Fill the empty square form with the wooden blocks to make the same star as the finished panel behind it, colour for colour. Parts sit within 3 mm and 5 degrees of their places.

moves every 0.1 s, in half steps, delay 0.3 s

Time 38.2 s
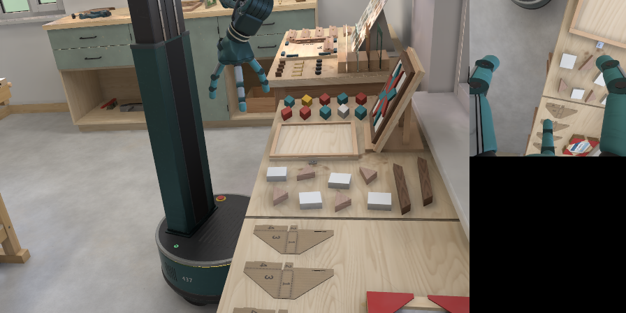C526 R497604541500600500589500455148t500416653i573542653m427542653e492535595

hold
B501500495
B504500482
B507500464
R499500497 B511500448
R498502496 B513499438
B514499434
B513499436
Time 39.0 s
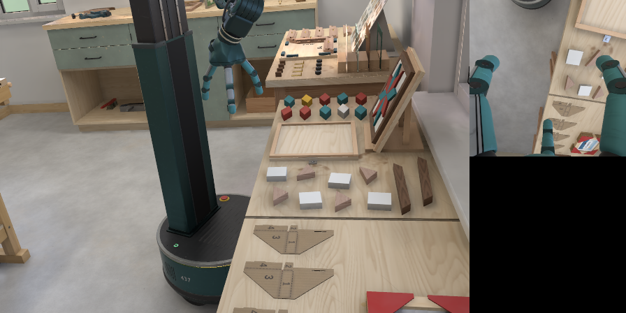C526 R487604536500600500585500447148t500416653i573542653m427542653e487534590

B512499444
B509500455
R501498503 B506500471
hold
R503500502 B501500498
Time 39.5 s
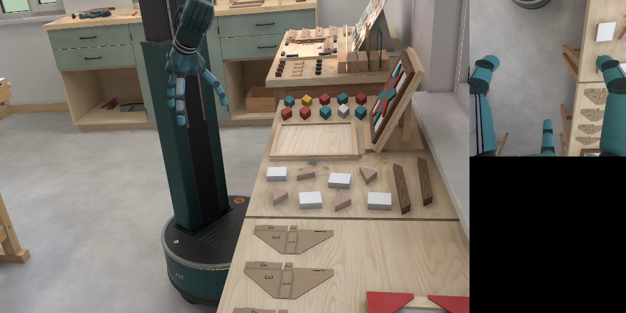C526 R462604528500600500571500429148t500416653i573542653m427542653e474534580

B500500500
B500500497
B501500495
B502500493
B502500491
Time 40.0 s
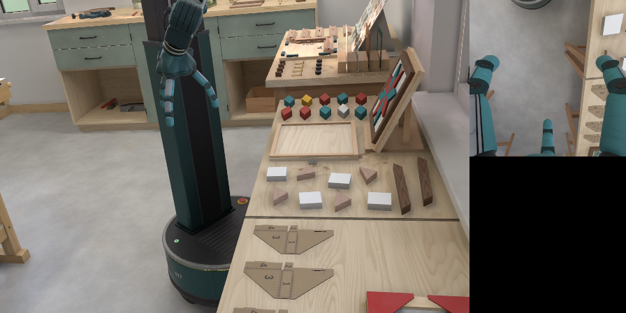C526 R459604528500600500569500427148t500416653i573542653m427542653e473534580

B502500490
B502500489
B502500488
B503500487
B503500486
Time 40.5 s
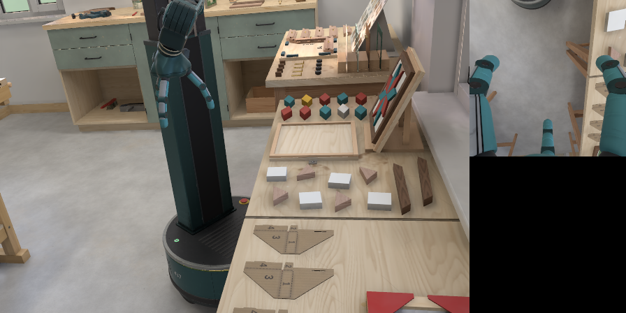C526 R456604527500600500566500425148t500416653i573542653m427542653e471534578

B503500485
B503500484
B504500484
B504500483
B503500483
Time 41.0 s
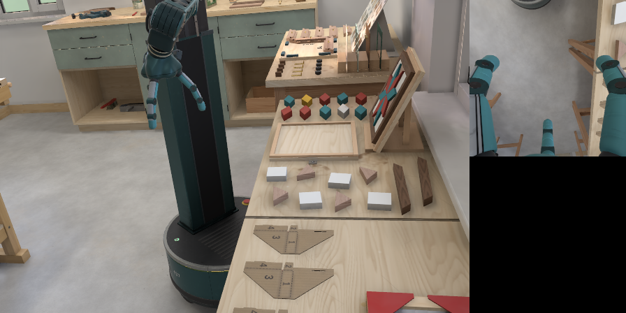C526 R449604526500600500562500422148t500416653i573542653m427542653e468534577

B503500483
B504500483
B504500482
B504500482
B503500483
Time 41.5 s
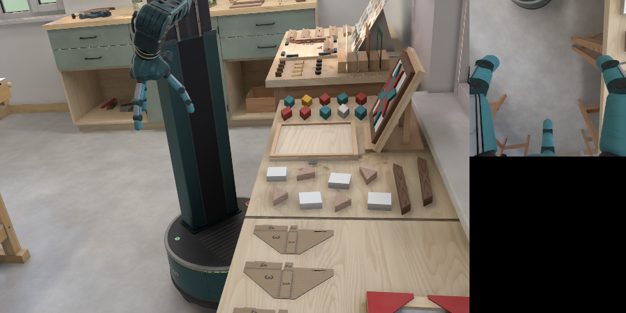C526 R442604526500600500557500418148t500416653i573542653m427542653e463534575

B503500484
B503500484
B504500484
B503500485
B503500486
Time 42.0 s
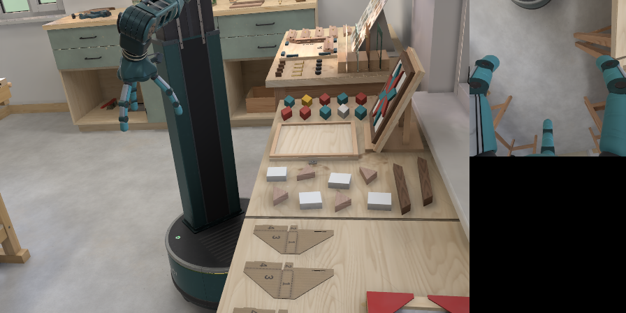C526 R434604526500600500551500414148t500416653i573542653m427542653e459534574

B503500488
B503500489
B502500490
B502500490
B501500492
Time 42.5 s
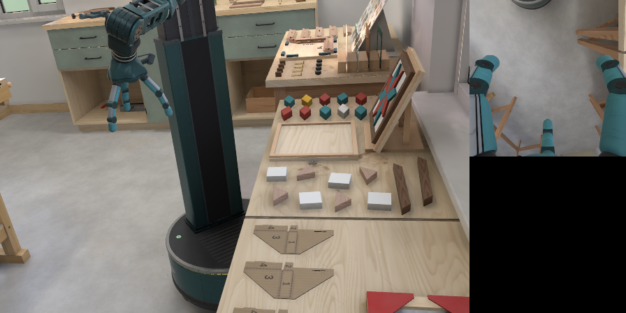C526 R428604526500600500547500412148t500416653i573542653m427542653e456534573

B501500494
B501500495
hold
B500500498
hold
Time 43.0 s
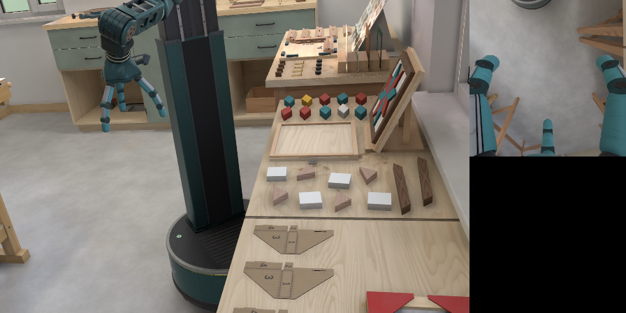C526 R425604527500600500544500410148t500416653i573542653m427542653e454534572

hold
hold
hold
hold
hold
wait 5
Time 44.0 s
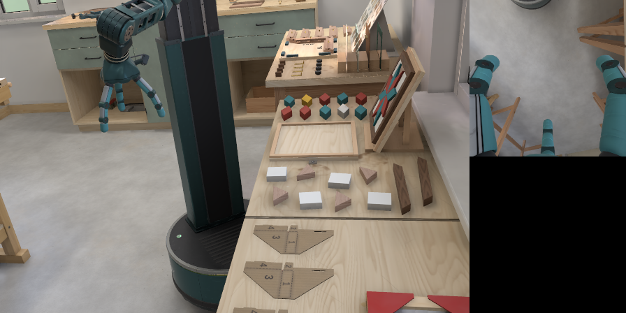C526 R425604527500600500544500410148t500416653i573542653m427542653e453534572

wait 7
B500500499
B500500495
B500500491
B500500490
B500500494
hold
hold
hold
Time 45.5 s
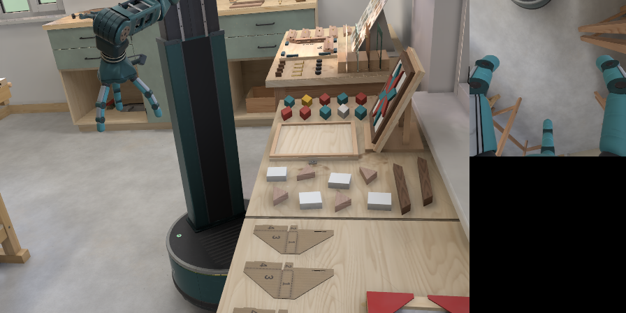C526 R422604528500600500542500409148t500416653i573542653m427542653e451534573

hold
hold
hold
hold
hold
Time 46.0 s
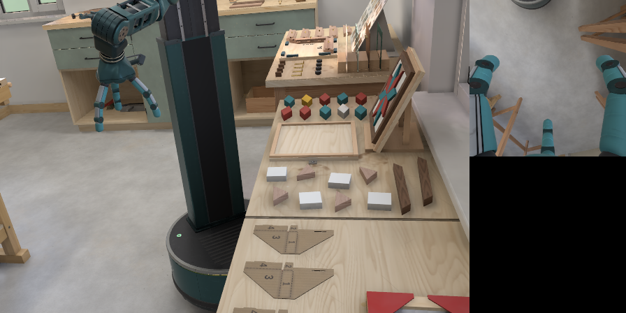C526 R422604528500600500542500409148t500416653i573542653m427542653e451534573

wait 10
B500500502
B498500509
B496500522
B494500535
R503498502 B492500546
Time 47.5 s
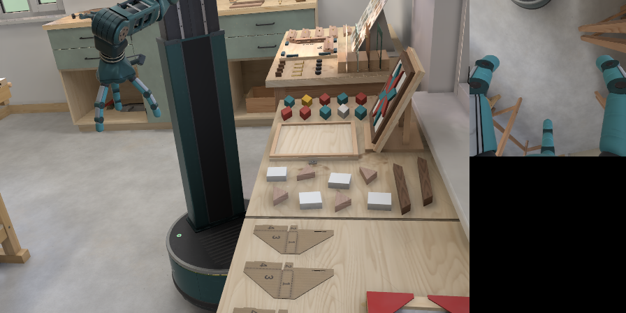C526 R423604528500600500543500410148t500416653i573542653m427542653e452534573

B490499556
R503500499 B488499565
B487499570
B487499572
B487499575
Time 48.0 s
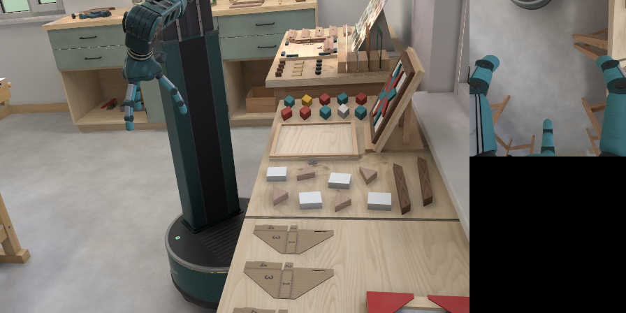C526 R445604526500600500559500419148t500416653i573542653m427542653e465534576

B487499575
B487499572
B487499567
R499500502 B489499560
B491499552
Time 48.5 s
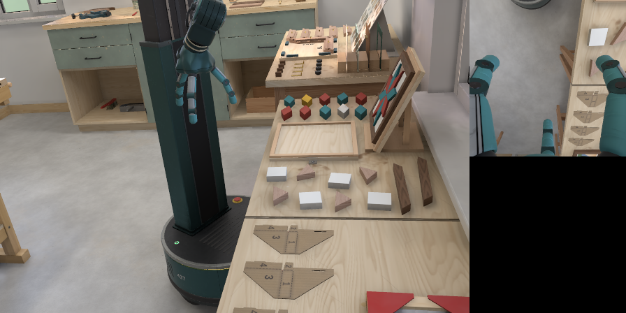C526 R478604531500600500579500439148t500416653i573542653m427542653e483534584

B493500542
R499500497 B494500530
B497500518
hold
R498500499
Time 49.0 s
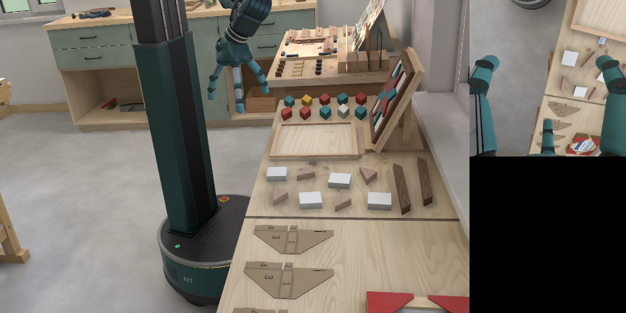C526 R498604540500600500589500454148t500416653i573542653m427542653e493535593

hold
hold
hold
hold
B500500497
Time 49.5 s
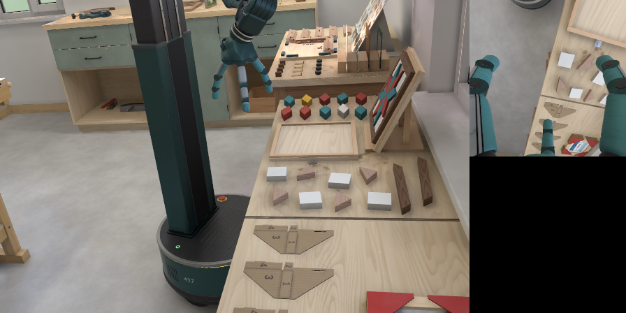C526 R499604540500600500589500455148t500416653i573542653m427542653e494534594

B500500490
B500500480
R498500499 B500500470
B500500461
B500500453
R497500501 B500500445
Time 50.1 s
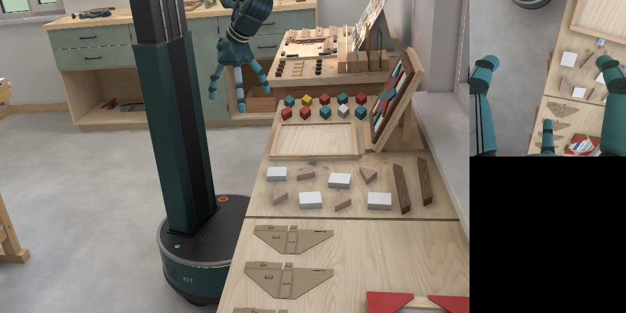C526 R494604538500600500587500451148t500416653i573542653m427542653e490534592

B500500439
B500500433
R498500499 B500500429
B500500425
B500500422
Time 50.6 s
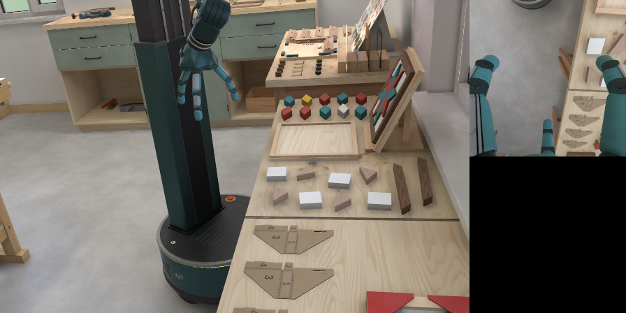C526 R466604533500600500576500435148t500416653i573542653m427542653e473535586

B500500420
B500500419
B500500419
B500500422
B500500425
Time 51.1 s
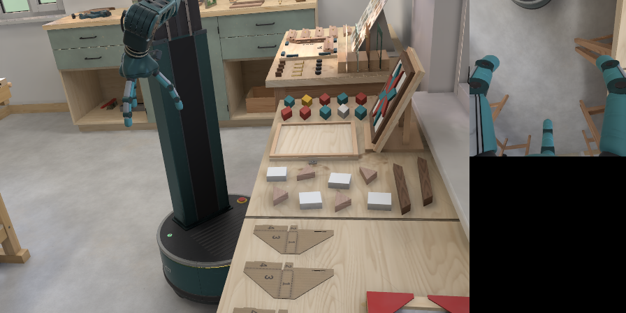C526 R427604535500600500554500416148t500416653i573542653m427542653e448534584

B500500429
B500500433
B500500440
B500500447
R503498499 B500500455
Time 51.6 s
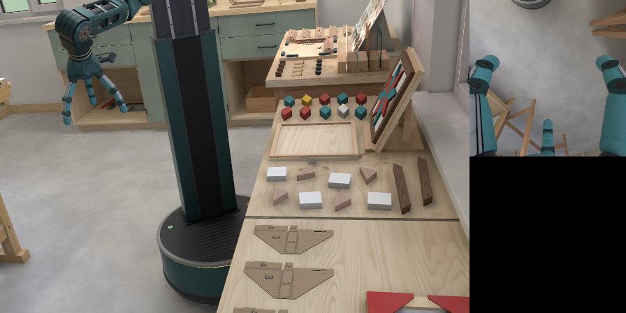C526 R391604548500600500528500404148t500416653i573542653m427542653e425534589

B500500463
B500500472
R501500498 B500500481
B500500490
R503500499 B501500500
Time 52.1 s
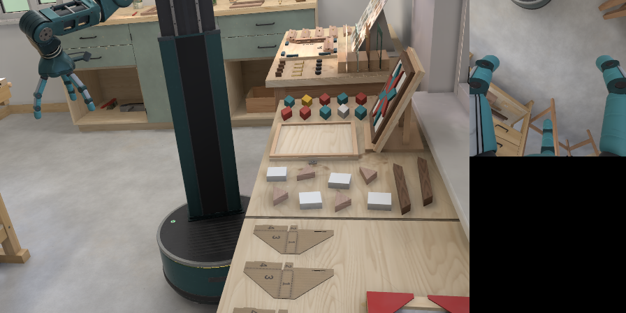C526 R371604562500600500510500401148t500416653i573542653m427542653e413535595

R503500499 B505500511
B512500522
R502500494 B518500532
R503502492 B523501542
B527501551
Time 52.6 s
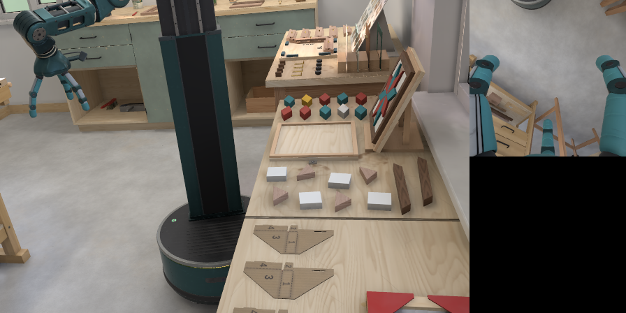C526 R370604561500600500509500400148t500416653i573542653m427542653e414535592

B532502558
R503500499 B536502564
B539502569
B541503573
R503500499 B543503578
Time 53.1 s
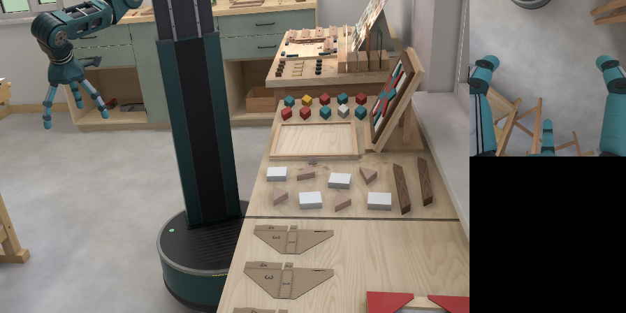C526 R394604532500600500528500404148t500416653i573542653m427542653e433534569

B544503579
B544503578
B544503578
B542503576
B540503572
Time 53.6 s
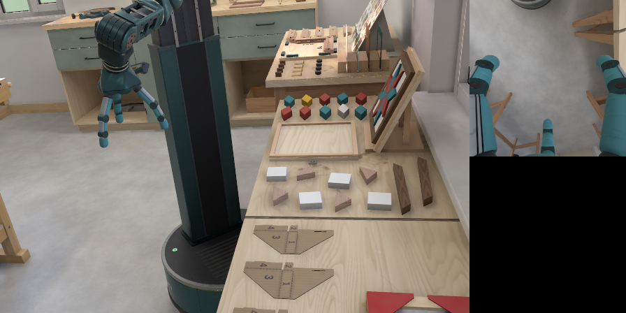C526 R440604498500600500554500416148t500416653i573542653m427542653e467534544

B537503566
B534502559
B530502551
B525502544
R496498502 B520501535
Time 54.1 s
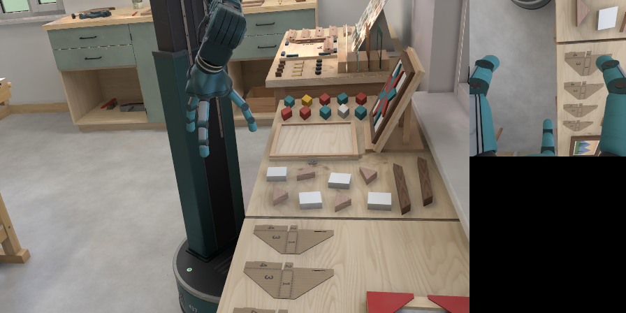C526 R492604479500600500575500434148t500416653i573542653m427542653e503534531

B514501524
B509501515
R494498501
hold
hold
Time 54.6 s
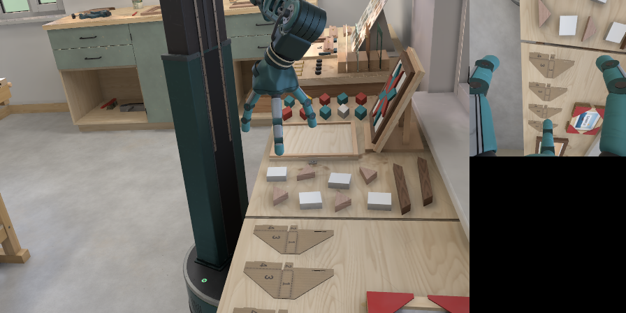C526 R519604475500600500583500445148t500416653i573542653m427542653e521535528

hold
hold
R503502499 B500500500
R506510506497500498500t500506500i495497500m505497500
R509524515494498494500t500512500i490494500m510494500
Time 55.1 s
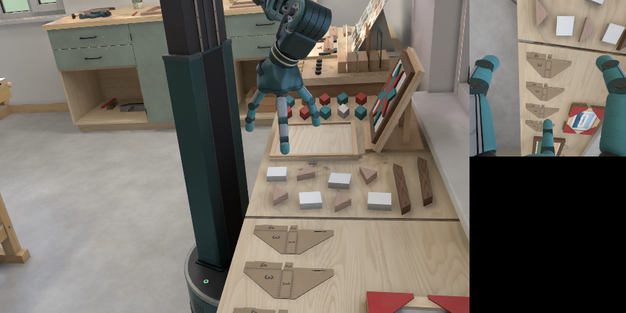C526 R519604475500600500583500445148t500416653i573542653m427542653e521535528

R516544531488500490500t500511500i490494500m510494500
R523560546483502486500t500509500i491495500m509495500
R533570567478508486500t500506500i491495500m509495500
R541570584476514485500t500505500i491495500m509495500
R544560597479518484500t500505500i491495500m509495500
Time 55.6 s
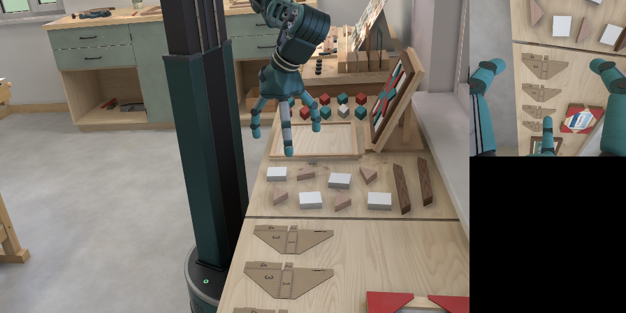C526 R522611479505600493583492445128t500428653i562536653m438536653e519547540

R544548606484522485500t500507500i491495500m509495500
R543536611488524485500t500508500i491495500m510495500
R544526613491526485500t500508500i490494500m510494500
R544516613495528485500t500508500i490494500m510494500
R541510614500530486500t500508500i490494500m510494500
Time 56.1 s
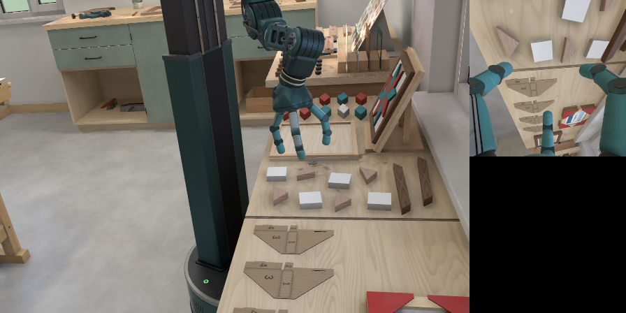C526 R534627504516595473571470436101t500437653i549529653m451529653e515565573

R543506615501530487500t500508500i490494500m511494500
R543502615506528487500t500509500i489494500m511494500
R541496614509528487500t500512500i490494500m510494500
R541494614510528488500t500512500i495497500m505497500
R543492615514528490500t500513500i496498500m504498500
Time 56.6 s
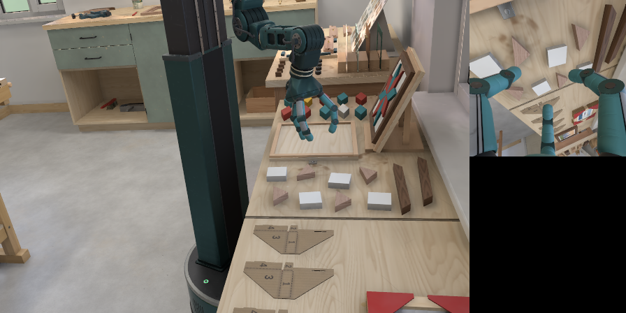C526 R546631535518592465547461421070t500450653i535520653m466520653e505568597

R544490613516528489500t500503499i495497499m505497499
R546490613518530490500t500509497i486492495m514492495
R549490612520530491500t500505500i499500500m500500499
R552490612521528492500t500507499i495497498m504498498
R555490611523530493500t500500501i507504502m493504502
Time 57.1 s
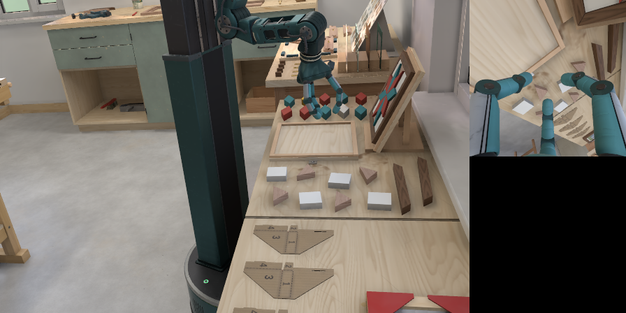C526 R557628567518594470520467408045t500465652i525514652m475514652e493566602

R559490609525530495500
R562492606524530496500
R569492604524532499500
R573494601524532499500
R579498598522532502500
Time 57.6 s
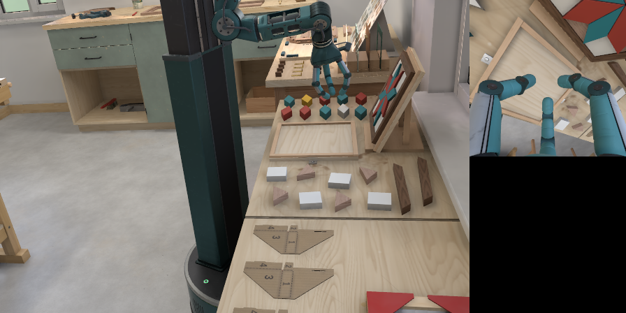C526 R570626598516597484491485402041t500470652i525514652m475514652e495567595

R587502594519534503500
R595504589517536504500
R599506583515536507500
R605510574509536508500
R607512566505536508500
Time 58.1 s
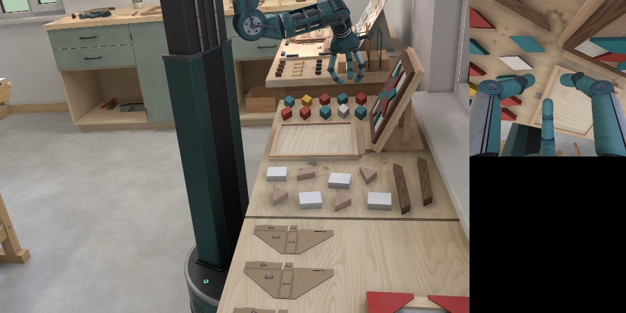C526 R590625625510599498460503408043t500470652i526515652m474515652e515567597

R599514554500530507500
R584514540498526506500
R560512524498518503500
R538508515496512502500
R519502507
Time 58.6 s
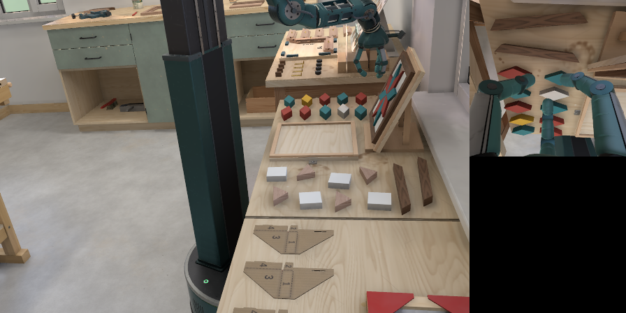C526 R616629643501600502434502425043t500470652i526515652m474515652e544558608

R508498503
hold
hold
R501500498
hold
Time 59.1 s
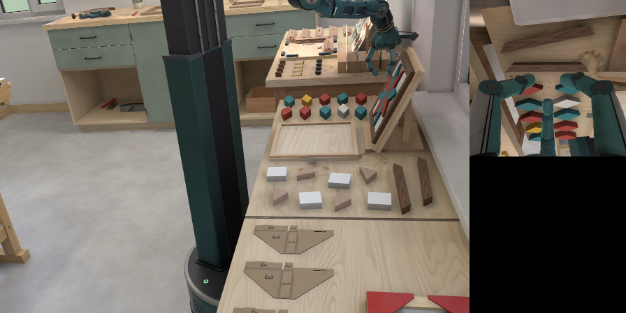C526 R623631646499600500428499431043t500470652i526515652m474515652e551553611

R501502498
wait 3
R500502500
R500514500e500516500
R500532500e500534500
R500546500e500542500
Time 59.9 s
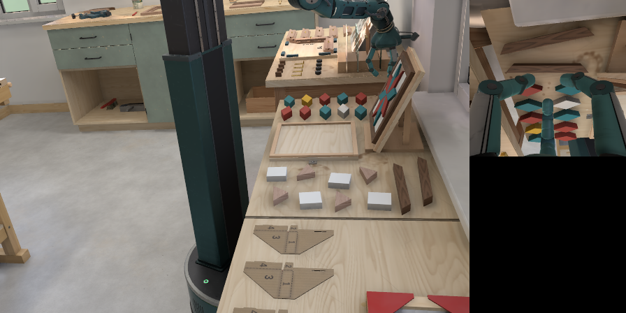C526 R623631646500600500428500431043t500470652i526515652m474515652e551553611

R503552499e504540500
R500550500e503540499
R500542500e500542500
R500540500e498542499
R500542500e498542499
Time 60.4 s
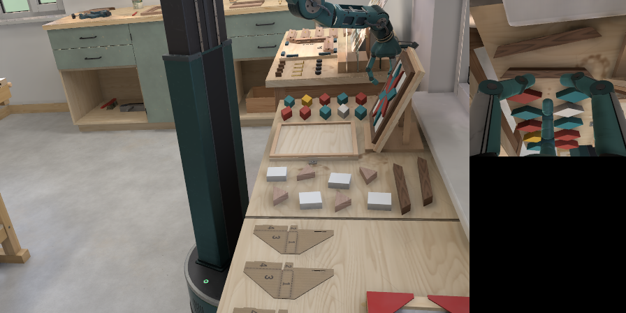C526 R623642645500600500428500430043t500470652i526515652m474515652e552563612

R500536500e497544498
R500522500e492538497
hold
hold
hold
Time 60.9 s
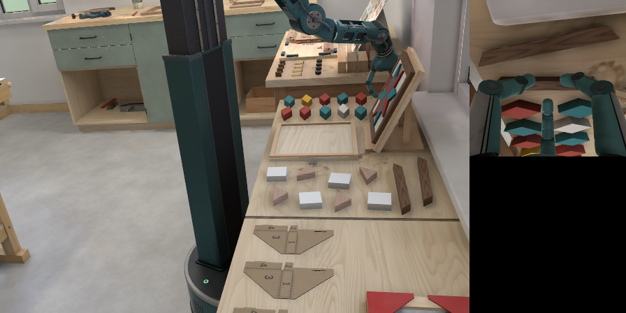C526 R623653645500600500428500430043t500470652i526515652m474515652e552575611

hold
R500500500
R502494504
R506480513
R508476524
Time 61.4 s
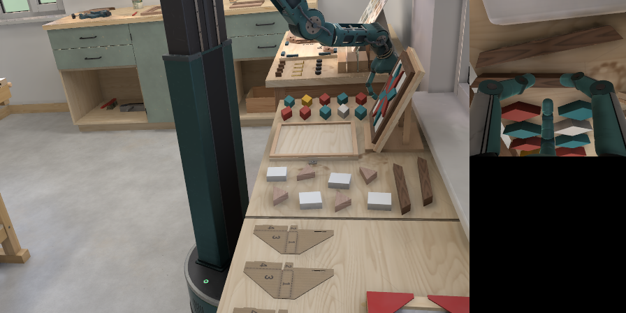C526 R623653646500600500428500431043t500470652i526515652m474515652e551575611

R512488534
R511498531
R506500516
hold
hold
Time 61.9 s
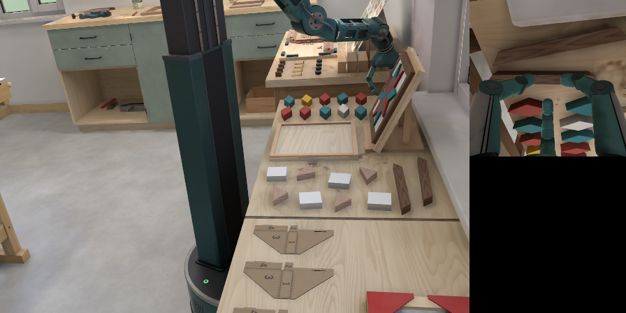C526 R625649652500600500428500430043t500470652i526515652m474515652e555572615

hold
hold
hold
R502508501e500506500
R500516500e500516500
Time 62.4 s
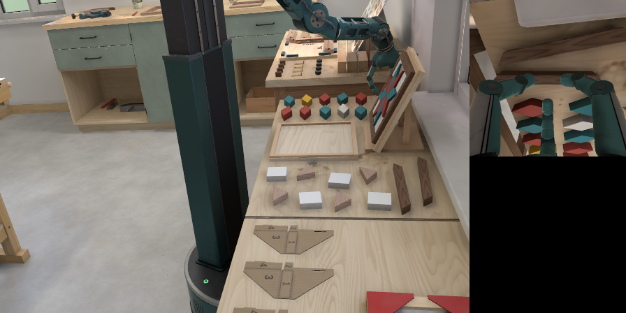C526 R625649652500600500428500430043t500470652i526515652m474515652e555572615

R500518500e498520499
hold
hold
hold
hold
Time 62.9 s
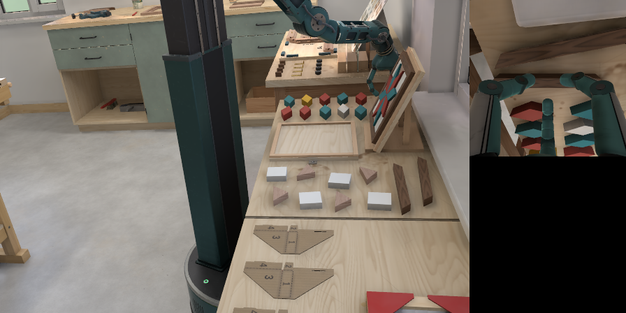C526 R626652652500600500428500431043t500470652i526515652m474515652e555575615

R500514500
R500528500
R500532500
R500526500501500498500
R500516500
hold
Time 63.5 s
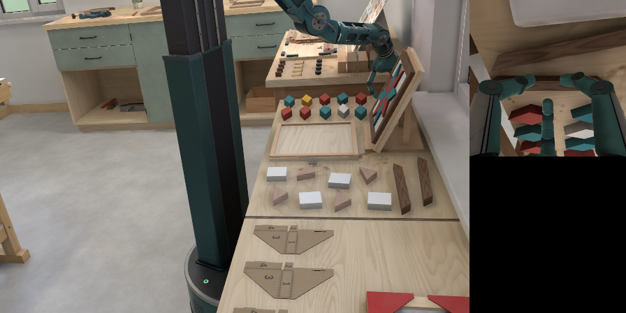C526 R626656652500600500428499430043t500470652i526515652m474515652e558572617

hold
hold
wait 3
R497498501
hold
hold
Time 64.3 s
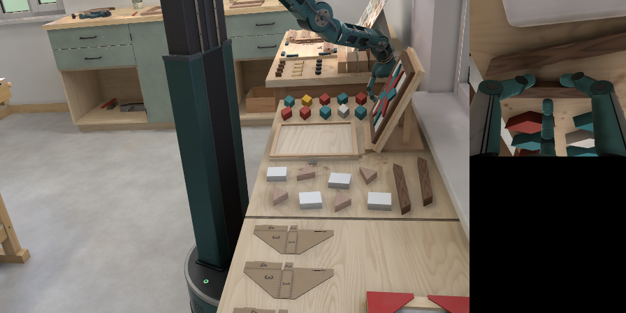C526 R626659652500600500428500431043t500470652i526515652m474515652e559572617

hold
Rt500502500i498499500m502499500
Rt500504500i496498500m504498500
Rt500504500
Rt500504500i496498500m504498500
Rt500504500i496498500m504498500
Rt500504500i496498500m504498500
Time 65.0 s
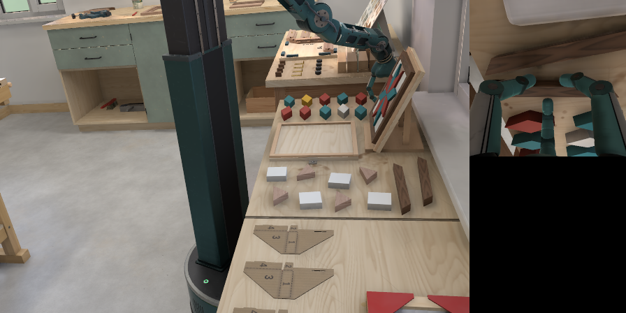C526 R625659653500600500428500431038t500472652i524514652m476514652e558572617

Rt500501500i499499500m501499500
Rt500503499i495497498m505497498
Rt500506497i491495495m509495495
hold
R500498500t500507498i492495497m510494496
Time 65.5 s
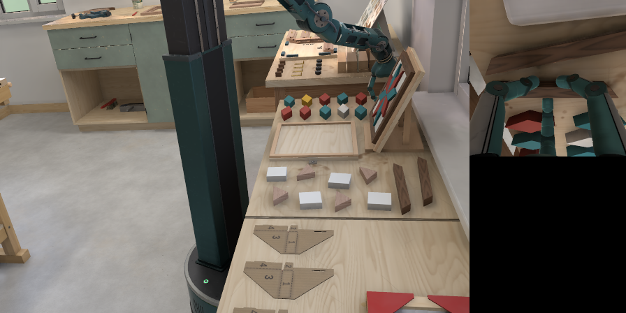C526 R625659653500600500428500431030t500476652i520512653m479512653e558572617

R500488500
R500476500
R500466500
R500464500
R498476499
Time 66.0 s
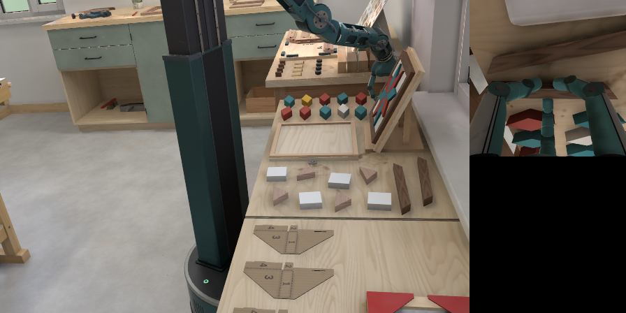C526 R625656653500600500428500430024t500481651i516509651m479512653e556574616

hold
hold
hold
R500496500
R500486500e502486501
R500480500e502476501
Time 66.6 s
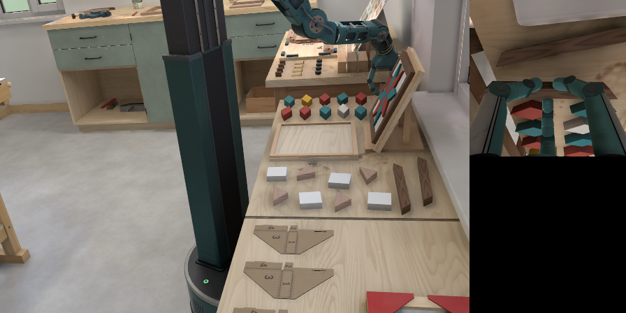C526 R625651652500600500428500431024t500481651i515509651m479512653e554576615

R500484500e502480501
hold
hold
hold
hold
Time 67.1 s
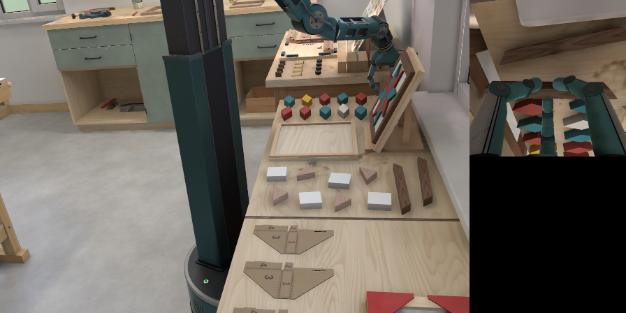C526 R625648653500600500428500431024t500481651i515509651m479512653e554572615

R499496497500492500500
R497494493503482499500
R494490487504468498500
R490486482503452495500
R488484478504436491500
R487484475505428489500
